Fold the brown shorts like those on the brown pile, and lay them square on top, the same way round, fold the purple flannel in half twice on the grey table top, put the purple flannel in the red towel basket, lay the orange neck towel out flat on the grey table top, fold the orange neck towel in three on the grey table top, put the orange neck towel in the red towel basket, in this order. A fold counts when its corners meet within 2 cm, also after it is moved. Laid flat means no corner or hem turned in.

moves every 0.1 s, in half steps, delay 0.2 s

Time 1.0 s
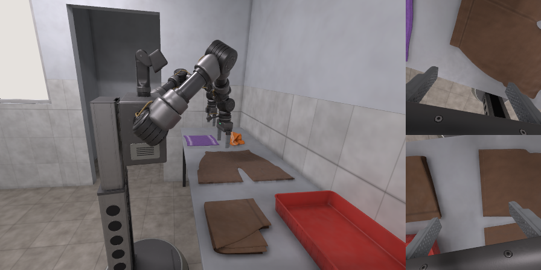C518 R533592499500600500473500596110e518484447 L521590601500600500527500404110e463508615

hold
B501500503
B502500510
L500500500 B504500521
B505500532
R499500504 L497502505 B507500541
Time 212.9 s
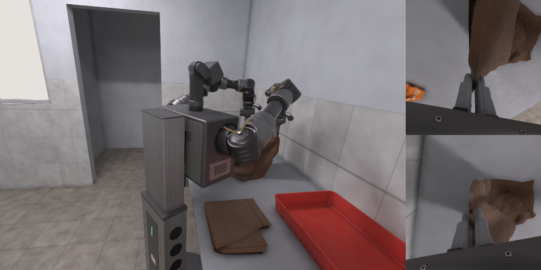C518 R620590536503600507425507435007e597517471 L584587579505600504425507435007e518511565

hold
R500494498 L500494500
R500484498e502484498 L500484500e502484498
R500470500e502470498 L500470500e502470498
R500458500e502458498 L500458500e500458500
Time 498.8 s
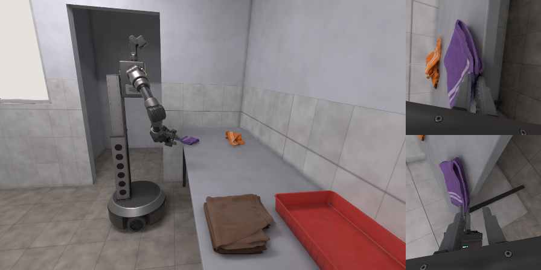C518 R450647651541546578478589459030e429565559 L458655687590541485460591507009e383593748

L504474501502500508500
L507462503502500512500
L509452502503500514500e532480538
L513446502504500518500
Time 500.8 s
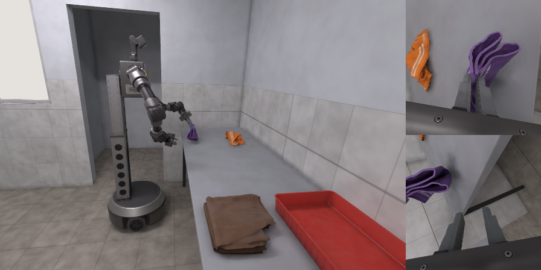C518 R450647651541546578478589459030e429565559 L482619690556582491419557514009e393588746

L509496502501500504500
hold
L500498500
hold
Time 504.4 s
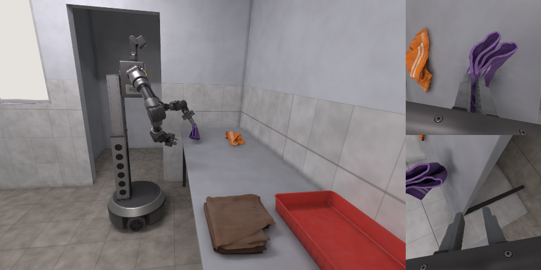C518 R450647651541546578478589459030e429565559 L486616691554584491417555514009e395587740

L530476506496500470500
L521488502495500466500
L508512500493500467500
L496534499493500467500
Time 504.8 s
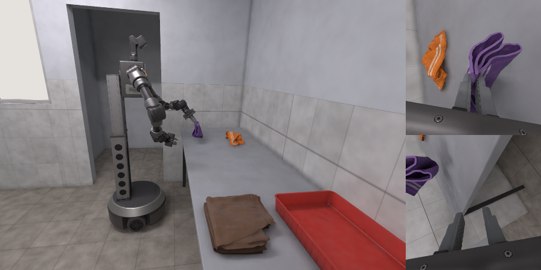C518 R450647651541546578478589459030e429565559 L492612692566574489427567513009e398585747

L488550500494500469500
R500500500 L484554499496500470500
L482552500497500476500
L479548498498500482500
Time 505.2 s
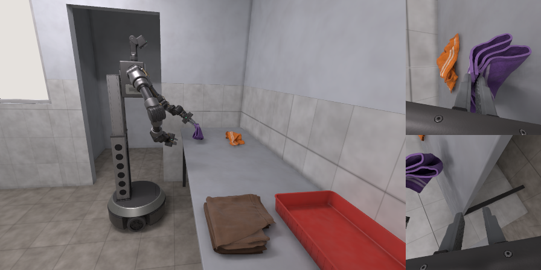C518 R450647651541546578478589459030e429565559 L491619692580558487442581509009e400582759

L477546498497500486500
L475546497498500488500
L471544496498500488500
L470542494498500488500
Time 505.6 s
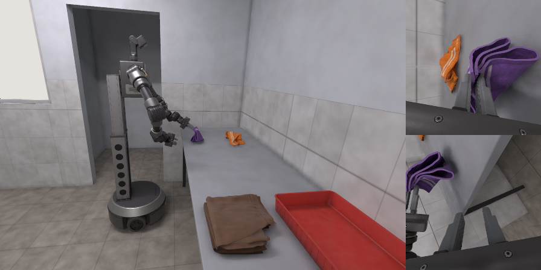C518 R450647651541546578478589459030e429565559 L487628691586549486452587508009e396585759

L471538496498500490500
L475534497498500492500
L481524498499500494500
L487516496499500496500
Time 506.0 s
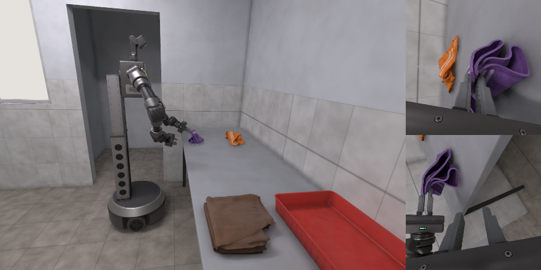C518 R450647651541546578478589459030e429565559 L482636691589543485458590507009e391588755

hold
L498502500500500498500
hold
hold
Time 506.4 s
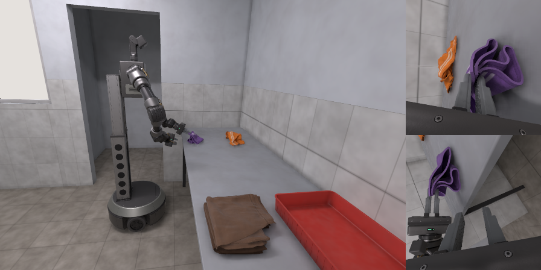C518 R450647651541546578478589459030e429565559 L479639690590541485460591507009e388590753

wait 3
L496502501
L492504500
L484510499
L475514499
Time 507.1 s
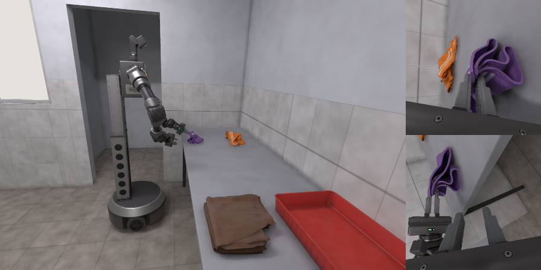C518 R450647651541546578478589459030e429565559 L479639690590541485460591507009e388590753

L469520500
L467522500
L467522500
L469522500
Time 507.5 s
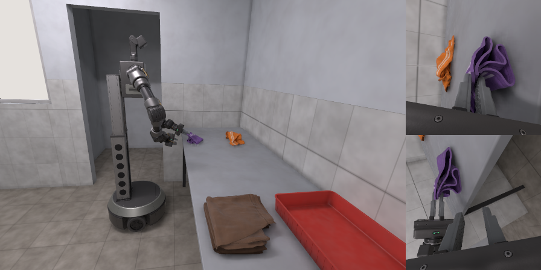C518 R450647651541546578478589459030e429565559 L475642690590541485460591507009e385591753

L471522500
L474522501
L474524501
L478522500
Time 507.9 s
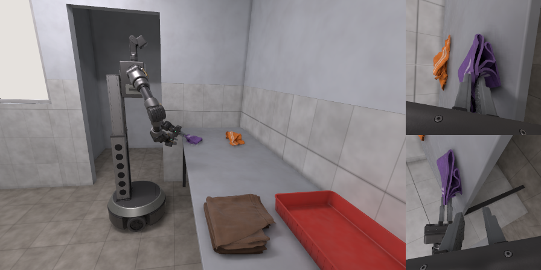C518 R450647651541546578478589459030e429565559 L469646690590540485460591507009e381593752

L478522500
L480522502e493504495
L480518502
L482516502
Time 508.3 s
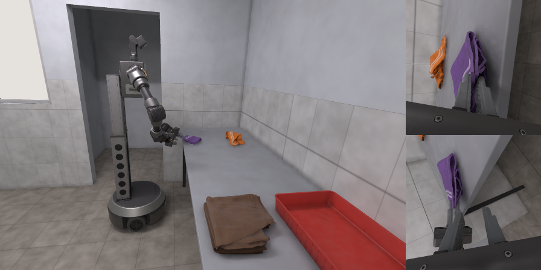C518 R450647651541546578478589459030e429565559 L464651690590540485460591507009e378594751

L484514501
L486512501
L490510500
L494506499
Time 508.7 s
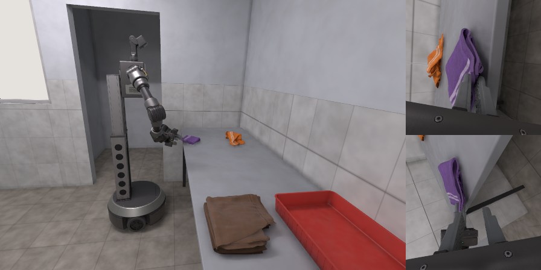C518 R450647651541546578478589459030e429565559 L461654691590540485460592507009e376595750

hold
hold
L498502500500500502510
L498504500500500502525
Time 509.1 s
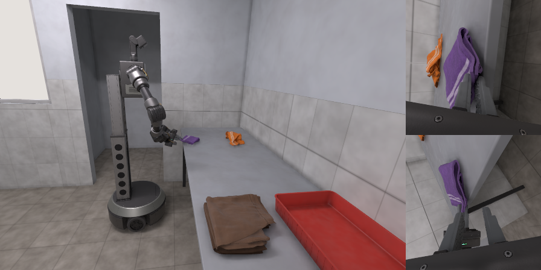C518 R450647651541546578478589459030e429565559 L460655690590540485461592507009e375595749

L498506500
L500504500500500500521
L500504500
hold
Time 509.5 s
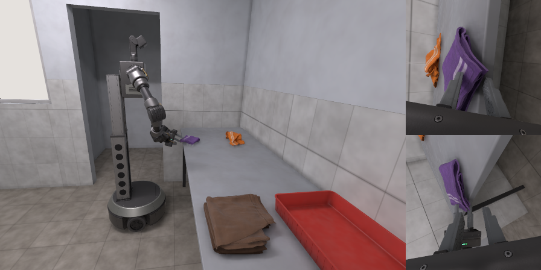C518 R450647651541546578478589459030e429565559 L459656690590541485460591507040e375595749

L500502500
hold
hold
L494500501
L488500502
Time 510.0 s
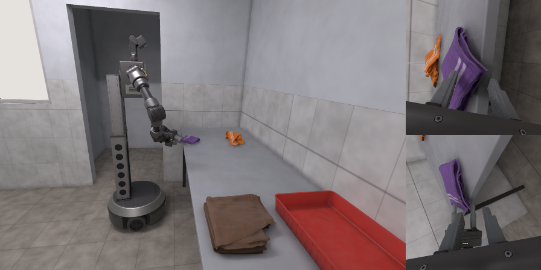C518 R450647651541546578478589459030e429565559 L459657690590541485460591507050e375595749

L478500502
L468498502
L458498502
L454498505
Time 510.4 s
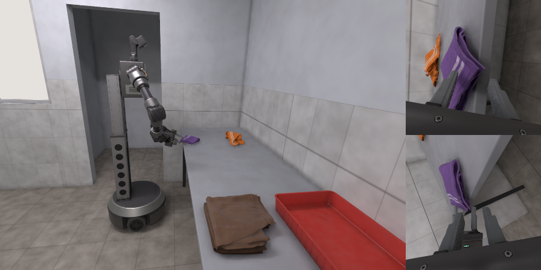C518 R450647651541546578478589459030e429565559 L457657691590541485460591507050e374596749

L456498503
L460500504
L470500502
L482500502
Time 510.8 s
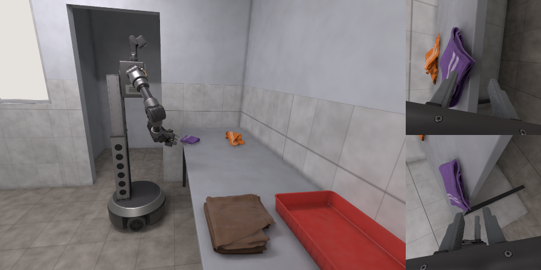C518 R450647651541546578478589459030e429565559 L448656691590541485460591507050e369597752

hold
L498500500
hold
hold
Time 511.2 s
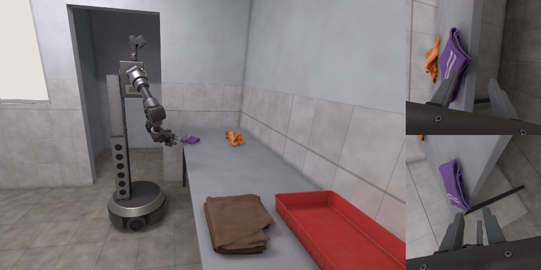C518 R450647651541546578478589459030e429565559 L445656692590541485460591507050e366597753

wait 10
L502500498500498500500
L507500493500496500500
L513500483500490500500
L522500475500486500500
L528502476500482500500
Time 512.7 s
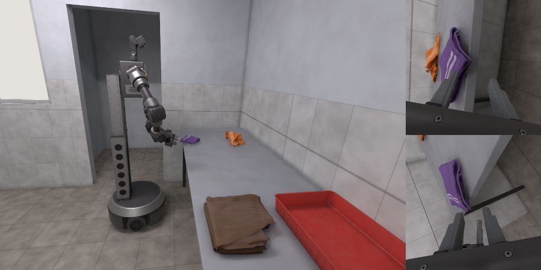C518 R450647651541546578478589459030e429565559 L446656691590541487460591506050e366597751

L533500481500482500500
L538500488500488500500
L542500494
L542500498
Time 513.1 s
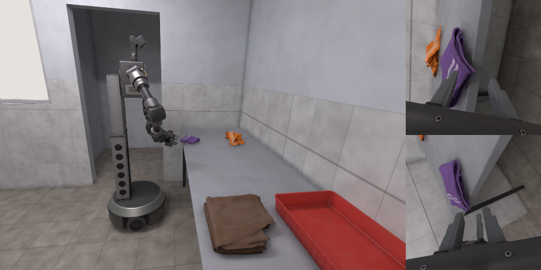C518 R450647651541546578478589459030e429565559 L451656686591541497459591501050e367598739

L537498501e529492492
L529498502
L518498500
L510498500
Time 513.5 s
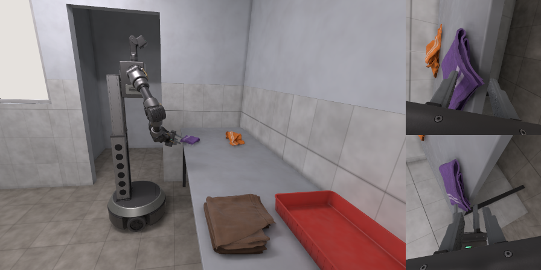C518 R450647651541546578478589459030e429565559 L459656686591540498460591501050e372597735

hold
hold
hold
L500500500500500500492
hold
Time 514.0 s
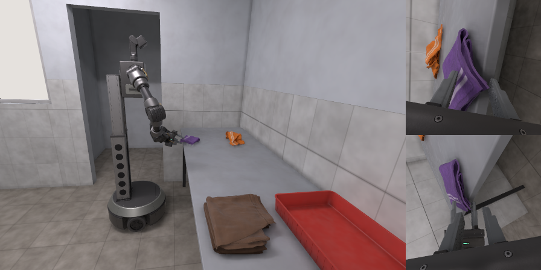C518 R450647651541546578478589459030e429565559 L461656686591541498459591501050e374596735

hold
hold
L500498500500500500492
hold
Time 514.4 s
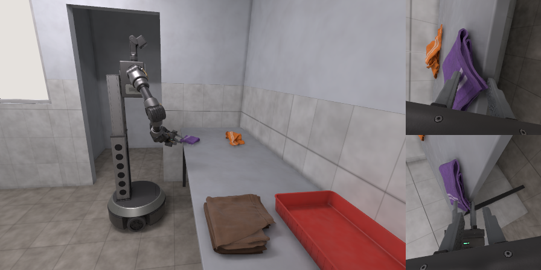C518 R450647651541546578478589459030e429565559 L461656686591541498459591501042e374596735

L502498502
hold
hold
hold
